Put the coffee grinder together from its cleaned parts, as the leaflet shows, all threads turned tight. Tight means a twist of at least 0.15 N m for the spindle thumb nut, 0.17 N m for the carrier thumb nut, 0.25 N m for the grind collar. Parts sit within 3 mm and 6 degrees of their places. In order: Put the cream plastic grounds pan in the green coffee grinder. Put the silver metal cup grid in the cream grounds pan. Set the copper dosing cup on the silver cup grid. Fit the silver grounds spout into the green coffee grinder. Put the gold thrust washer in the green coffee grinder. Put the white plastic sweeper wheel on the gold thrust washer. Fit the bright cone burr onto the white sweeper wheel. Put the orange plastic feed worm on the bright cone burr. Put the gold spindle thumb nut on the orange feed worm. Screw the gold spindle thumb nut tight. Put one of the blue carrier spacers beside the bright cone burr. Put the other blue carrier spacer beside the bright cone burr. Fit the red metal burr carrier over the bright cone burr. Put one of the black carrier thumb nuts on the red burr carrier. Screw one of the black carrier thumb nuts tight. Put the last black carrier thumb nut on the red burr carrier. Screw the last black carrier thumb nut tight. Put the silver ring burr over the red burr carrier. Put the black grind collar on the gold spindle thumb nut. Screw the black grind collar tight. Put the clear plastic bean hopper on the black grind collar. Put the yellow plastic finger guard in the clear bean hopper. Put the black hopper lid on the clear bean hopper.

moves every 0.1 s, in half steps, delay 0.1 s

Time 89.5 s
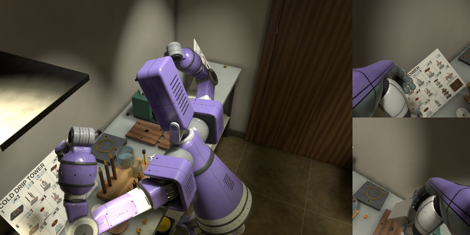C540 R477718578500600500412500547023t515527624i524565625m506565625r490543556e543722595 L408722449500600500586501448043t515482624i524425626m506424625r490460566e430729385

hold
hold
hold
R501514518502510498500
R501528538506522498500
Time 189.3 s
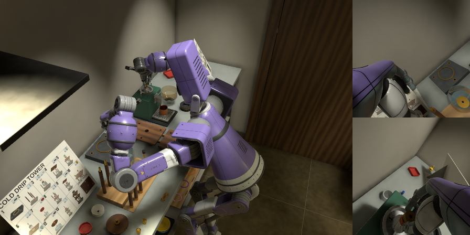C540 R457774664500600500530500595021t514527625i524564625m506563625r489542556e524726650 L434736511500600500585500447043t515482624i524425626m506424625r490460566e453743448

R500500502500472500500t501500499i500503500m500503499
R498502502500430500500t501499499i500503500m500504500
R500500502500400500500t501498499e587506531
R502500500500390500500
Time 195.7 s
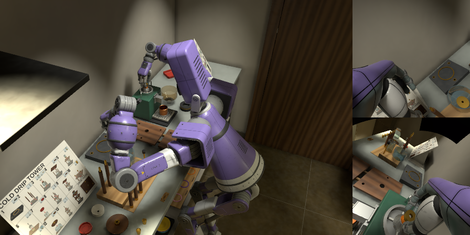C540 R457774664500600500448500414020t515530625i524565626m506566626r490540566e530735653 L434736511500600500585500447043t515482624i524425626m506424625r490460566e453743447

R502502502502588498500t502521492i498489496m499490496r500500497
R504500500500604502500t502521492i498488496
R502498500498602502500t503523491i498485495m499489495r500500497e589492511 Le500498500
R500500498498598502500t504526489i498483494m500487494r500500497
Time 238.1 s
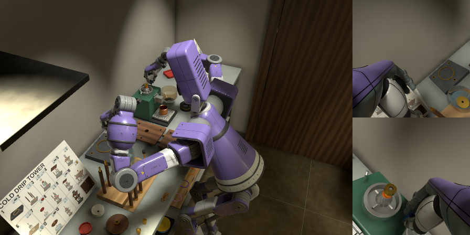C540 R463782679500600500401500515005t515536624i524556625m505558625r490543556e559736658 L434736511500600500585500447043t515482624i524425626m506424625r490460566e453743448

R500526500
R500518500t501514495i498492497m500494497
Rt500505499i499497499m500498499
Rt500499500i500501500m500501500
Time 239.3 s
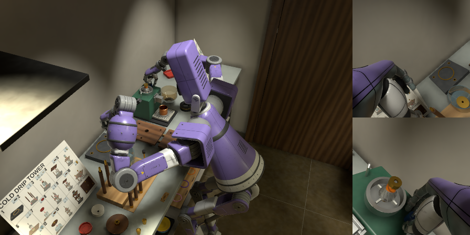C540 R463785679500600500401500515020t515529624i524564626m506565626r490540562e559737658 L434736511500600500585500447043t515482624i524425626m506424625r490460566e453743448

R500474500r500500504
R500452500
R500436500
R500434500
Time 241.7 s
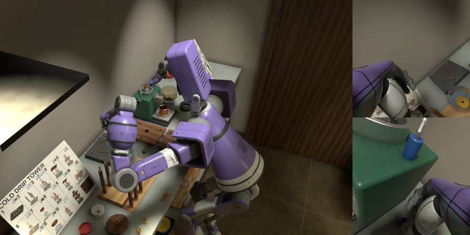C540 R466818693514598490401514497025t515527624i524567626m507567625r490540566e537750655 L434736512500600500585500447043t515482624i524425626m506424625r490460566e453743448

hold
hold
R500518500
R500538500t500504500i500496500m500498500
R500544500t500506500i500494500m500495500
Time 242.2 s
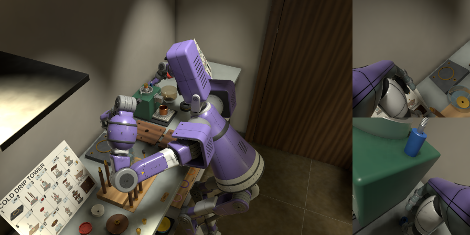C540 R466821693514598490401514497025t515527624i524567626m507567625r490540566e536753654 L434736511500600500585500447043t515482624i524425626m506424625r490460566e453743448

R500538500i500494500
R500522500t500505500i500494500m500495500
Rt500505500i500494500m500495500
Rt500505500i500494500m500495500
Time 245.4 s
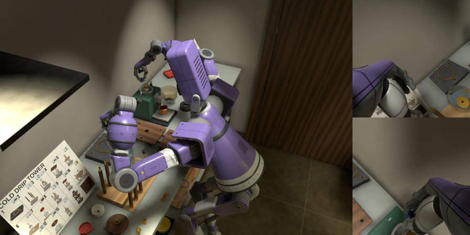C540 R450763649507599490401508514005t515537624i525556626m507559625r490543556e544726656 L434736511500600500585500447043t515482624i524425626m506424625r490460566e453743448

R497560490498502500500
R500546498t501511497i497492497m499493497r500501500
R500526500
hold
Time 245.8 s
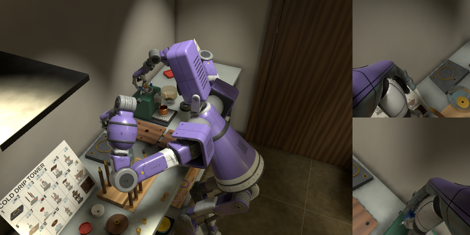C540 R450773648507599489401508515006t514536624i525556626m506559625r490543556e545729656 L434736512500600500585500447043t515482624i524425626m506424625r490460566e453743448

hold
hold
hold
R502506502
R502510502
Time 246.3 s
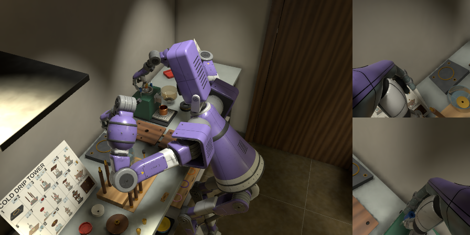C540 R450773648506599489401508515006t514536624i524556626m506559625r490544556e545730656 L434736511500600500585500447043t515482624i524425626m506424625r490460566e453743448

R500514500
R500514500
hold
hold
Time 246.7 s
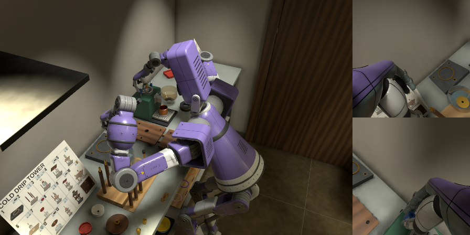C540 R450776648506599489401508515006t514536624i524556626m506558625r490544556e545731657 L434736511500600500585500447043t515482624i524425626m506424625r490460566e453743448

hold
R500514500
R500528500
R500534500
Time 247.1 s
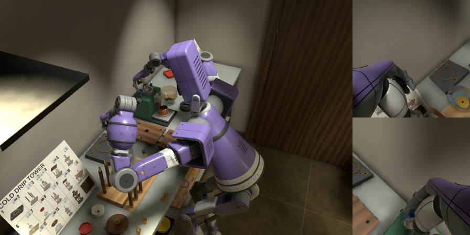C540 R450778648506599489401508515006t514536624i524556626m506558625r490544556e545732657 L434736511500600500585500447043t515482624i524425626m506424625r490460566e453743448

R500534500
R500526500
R500518502t501510497i499494498m500496498
Rt500503499i500498499m500499499
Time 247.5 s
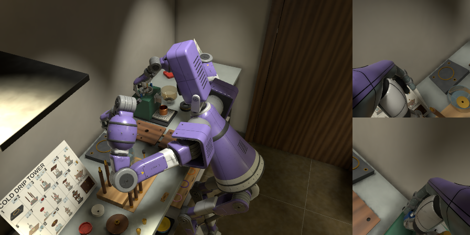C540 R450784648506599489401508514006t515536624i524556626m506558625r490544556e545734657 L434736511500600500585500447043t515482624i524425626m506424625r490460566e453743448

R500502500t500499500i500501500m500501500
R500500500t500499500i499502500m500501500
Rt500498500i499502500m500502500
Rt500498500i500502500m500503500
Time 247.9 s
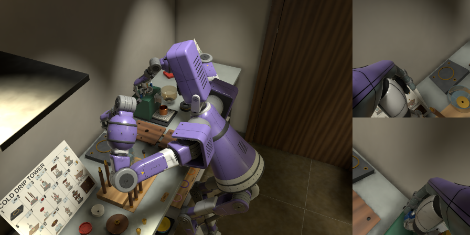C540 R450785648506599489401508515010t515534625i524559626m506560625r490544556e545734657 L434736511500600500585500447043t515482624i524425626m506424625r490460566e453743448

Rt500495500i500507500m500506500r500499502
Ri500506500r500498505
Ri500504500m500502501r500499505
Rr500499505
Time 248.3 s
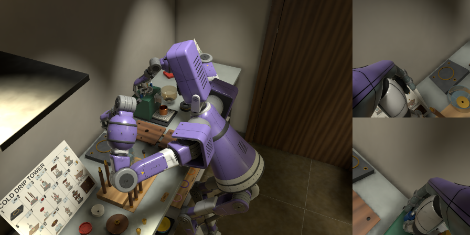C540 R450785648506599489401508515021t514529625i524565626m506565625r490542560e545734657 L434736511500600500585500447043t515482624i524425626m506424625r490460566e453743448

R500496500m500499500r500499505
R500476500r500499504
R500452500r500499503e504480498
R500438500r500499502e498472496
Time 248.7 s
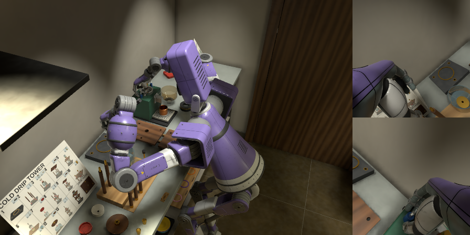C540 R450781648506599489401508515020t515529625i524565626m506564625r490541564e546732657 L434736512500600500585500447043t515482624i524425626m506424625r490460566e453743448

R500432500
R500442498
R500452498
R500474500
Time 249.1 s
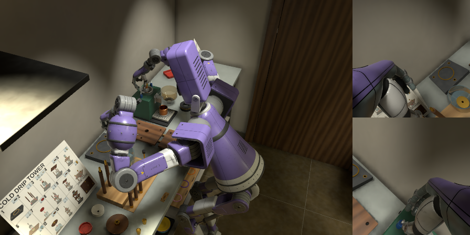C540 R450767648506599489401508515020t515529625i524565626m506564625r490540566e545727656 L434736511500600500585500447043t515482624i524425626m506424625r490460566e453743448

R500492500
hold
hold
B497502500
B489507500
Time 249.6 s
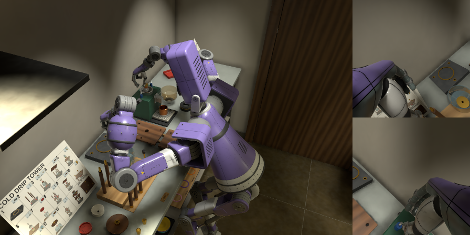C540 R450766648506599489401508515020t515529625i524565626m506564625r490540566e545727656 L434736511500600500585500447043t515482624i524425626m506424625r490460566e453743448

B478514500
B467521499
R503494494502500502500 B459527499
B454531499
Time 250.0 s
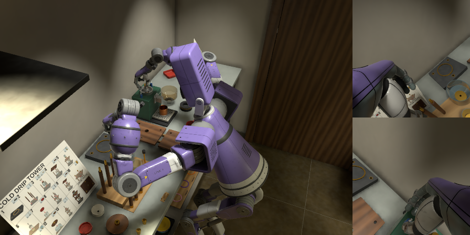C540 R457766638506599489401508515020t515529625i524565626m506564625r490540566e554727643 L441736501500600500585500447043t515482624i524425626m506424625r490460566e461743435

R500500500 B450533499
B450532499
B454530499
B460526499
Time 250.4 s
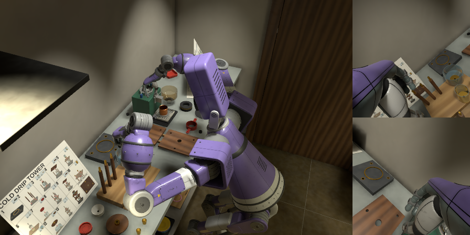C540 R472766616506599489401507515020t515529625i524565626m506564625r490540566e568727622 L455736480500600501585501447043t515482624i524425626m506424625r490460566e475743414

B468521500
B479514500
B491506500
hold
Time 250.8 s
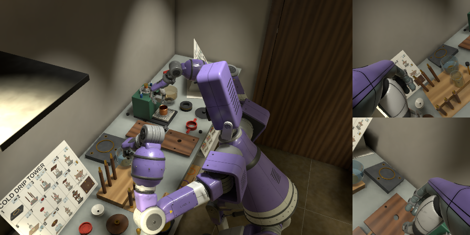C540 R480765603506599489401507515020t515529625i524565626m506564625r490540566e575727612 L464736467500600501585501447043t515482624i524425626m506424625r490460566e482743404

hold
hold
hold
hold
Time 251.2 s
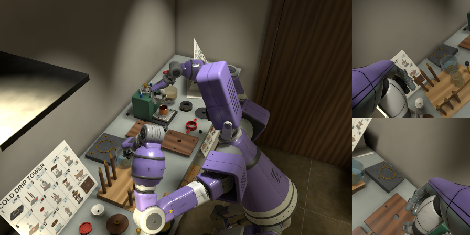C540 R480766605506599489401507515020t515529625i524565626m506564625r490540566e575727612 L463736468500600500585500447043t515482624i524425626m506424625r490460566e481743405

hold
hold
hold
R519518506502502500500t500499500i500501500m500502500
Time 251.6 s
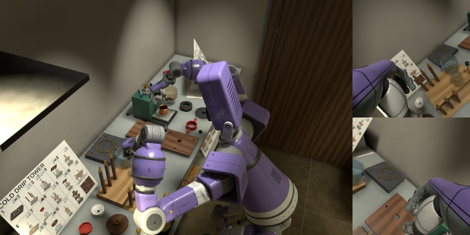C540 R480766605506599489401507515020t515529625i524565626m506564625r490540566e575727612 L463736468500600500585500447043t515482624i524425626m506424625r490460566e481743405

R538538517502506502500t500493500i500507500m500507500
R554556526502510502500t500488500i500512500m500512500
R567566531504512502500t501484500i500516500m500516500
R573568532506512503500t501482500i500518500m500518501
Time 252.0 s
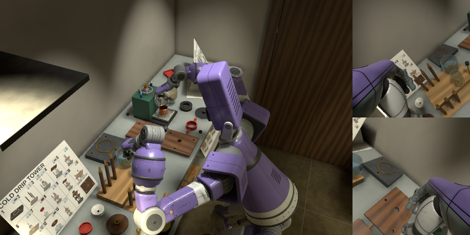C540 R489775609504599491402506521037t514521625i524573626m506573625r490540566e587733614 L463736468500600500585500447043t515482624i524425626m506424625r490460566e481743405

R577568534506512503500t500481500i500518500m500518500
R579564536504512502500t500484500i500516500m500516500
R581558537504512502500
R588550539506512501500
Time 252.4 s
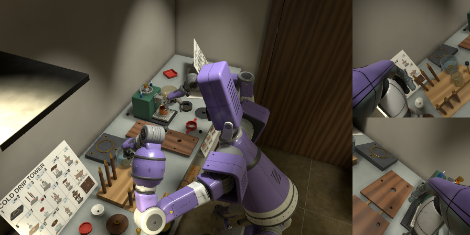C540 R508791617501600495405502531083t515498625i524596626m506596625r490540566e606740611 L463736468500600501585500447043t515482624i524425626m506424625r490460566e481743405

R590542539506510500500
R588546539504510500500
R577554536504510502500e564520469 Le500500500
R552572524504508502500
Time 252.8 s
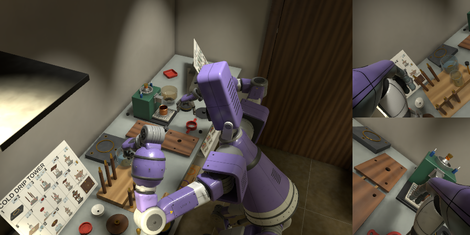C540 R525800625500600499407501538085t515497625i524597626m506597625r490540566e622744605 L463736468500600501585500447043t515482624i524425626m506424625r490460566e481743405

R523582510
R508572503
R502552502
R500526500
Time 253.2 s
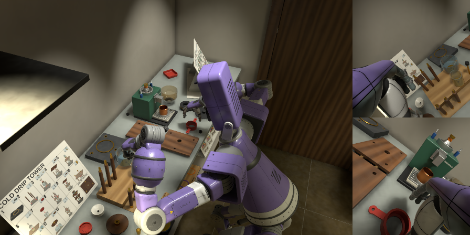C540 R530815627500600500408500540085t515497625i524597626m506597625r490540566e622744605 L463736468500600500585500447043t515482624i524425626m506424625r490460566e481743405

R500508500
hold
hold
R498518496
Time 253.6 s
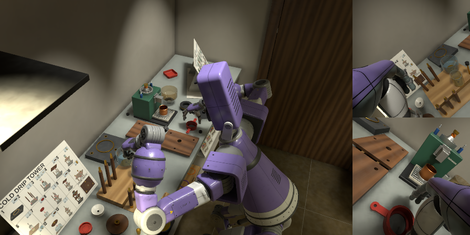C540 R530818627500600500408500540085t515497625i524597626m506597625r490540566e622744605 L463736468500600500585500447043t515482624i524425626m506424625r490460566e481743405

R496536494t500501500i499499500m500497500
R496542496t500503500i499497500m500495500
R498536500t500503500
R500522500t500503500i500497500m500495500
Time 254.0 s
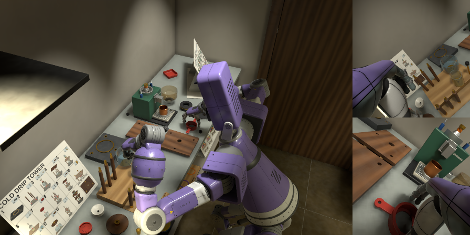C540 R529826627500600500408500540079t515499625i523594626m506593625r490540566e618744607 L463736468500600500585500447043t515482624i524425626m506424625r490460566e481743405

Rt500503500i500497500m500495500
Rt500503500m500495500
Rt500503500i500497500m500495500
Rt500503500m500495500
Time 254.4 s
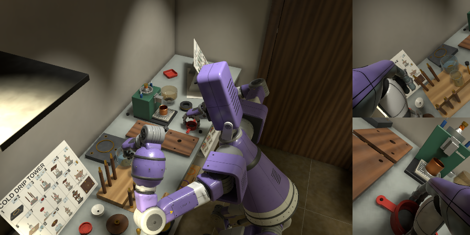C540 R529826626500600500408500540071t515503625i523591626m506587625r490540566e618744607 L463736468500600500585500447043t515482624i524425626m506424625r490460566e481743405

Ri500497500m500499500
Rt500503500m500501500
Rt500498500i500498500
Ri500497500
hold
Rt500498500i500497500
Ri500497500
Rt500502500i500501500m500498500
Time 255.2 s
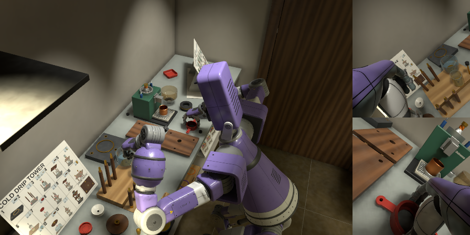C540 R529826626500600500408500540070t515501625i523586626m506588625r490540566e618744607 L463736468500600500585500447043t515482624i524425626m506424625r490460566e481743405

Rt500511500i500497500m500494499r500501498
Rt501519500i500493500m500491499r500500497
Rt501520499i500492499m500491498r500500497
Rt501520499i499490499m500489498r500500497
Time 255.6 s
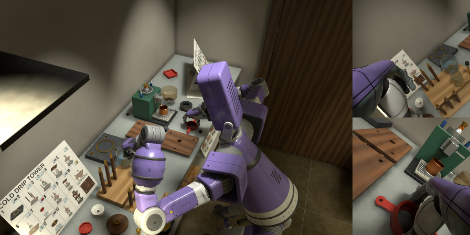C540 R529826626500600500408500540065t515505625i524585626m506585625r490540564e618744607 L463736468500600500585500447043t515482624i524425626m506424625r490460566e481743405

Ri499490499r500500497
Rm500488499r500500497
Rr500500497
Rr500501497
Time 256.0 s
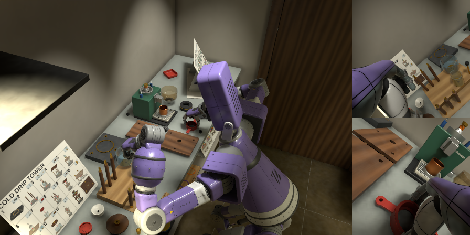C540 R529826626500600500408500540064t516506625i524585625m506585625r490540560e618744607 L463736468500600500585500447043t515482624i524425626m506424625r490460566e481743405

hold
hold
R500488500m500489498r500501498
R500472500
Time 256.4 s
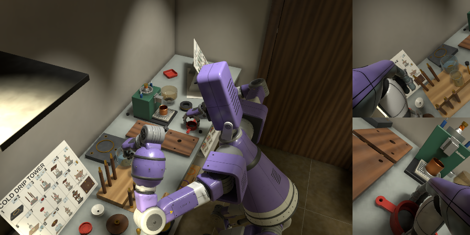C540 R529826626500600500408500540064t516506625i524585625m506585625r490541557e618744607 L463736468500600500585500447043t515482624i524425626m506424625r490460566e481743405

R500448500
R500426500t500520498r499501499e529504484
R496412502
R491404507
